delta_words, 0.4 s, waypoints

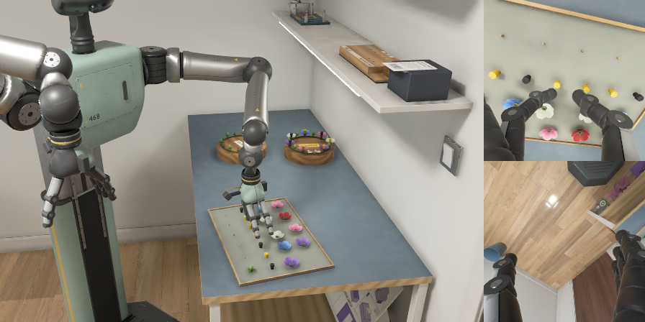R -361 551 894, 0 100 0, 60 0 80, 126, tips 0 -75 145, 23 74 147, 0 74 147, -23 74 147. L 26 871 1316, 1 100 2, -38 -1 92, 20, tips 0 20 145, 23 -103 129, 0 -18 146, -23 -103 129. Base. Camera 944, 0 45 89, 100 1 0

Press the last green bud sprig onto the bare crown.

R left 1 near 1 tipaway 0 L right 2 down 14 near 164 cw 5 tipleft 1 open 1t500501500i500500500m500500500r500500500 B500500500
